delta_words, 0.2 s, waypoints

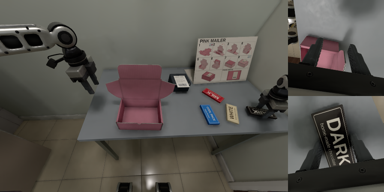R 659 483 308, 21 97 -6, -28 0 -96, 55. L -227 315 333, 7 100 -1, 2 0 100, 50. Base. Head 0 49. Camera 514, 0 75 66, 100 0 0

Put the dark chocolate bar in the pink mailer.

R up 13 close 3 L right 0 B500500500
